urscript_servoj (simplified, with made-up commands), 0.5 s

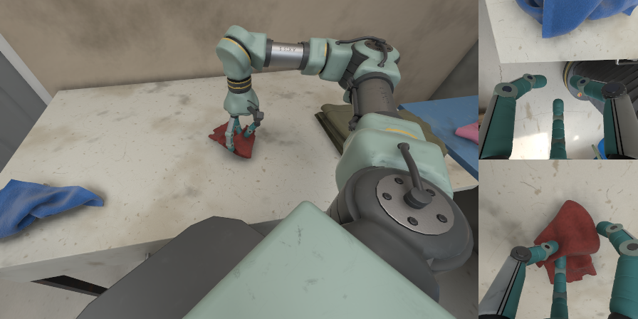R joints 89 66 -85 112 -128 121 138, 414 -368 835, -9 -2 -100, 69 72 -8, 45, tips 0 -9 146, 58 34 147, -11 11 148. L joints 108 57 -102 97 -99 99 -82, 491 296 898, 0 -25 -97, -1 -97 25, 39, tips 0 28 146, 24 -14 147, -24 -14 146. Torso joints 229. Base. Head -42 50. Camera 82 -52 1261, 48 -43 -77, -67 -74 0
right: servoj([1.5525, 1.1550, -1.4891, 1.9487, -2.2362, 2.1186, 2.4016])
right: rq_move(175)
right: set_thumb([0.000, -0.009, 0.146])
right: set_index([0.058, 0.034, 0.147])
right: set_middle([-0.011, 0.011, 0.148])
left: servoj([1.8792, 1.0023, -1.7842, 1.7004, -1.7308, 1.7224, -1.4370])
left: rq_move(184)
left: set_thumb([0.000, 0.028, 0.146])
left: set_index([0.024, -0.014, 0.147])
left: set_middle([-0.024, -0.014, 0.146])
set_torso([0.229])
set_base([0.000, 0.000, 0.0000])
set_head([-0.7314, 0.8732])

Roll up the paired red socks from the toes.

right: servoj([1.6987, 0.9192, -1.7565, 1.6073, -2.2489, 2.4465, 2.1107])
right: rq_move(201)
right: set_thumb([0.000, -0.001, 0.143])
right: set_middle([-0.001, 0.000, 0.142])
left: servoj([1.8796, 1.0032, -1.7840, 1.7016, -1.7306, 1.7224, -1.4366])
left: set_thumb([0.000, 0.028, 0.147])
left: set_index([0.024, -0.015, 0.147])
set_base([0.000, 0.000, 0.0005])
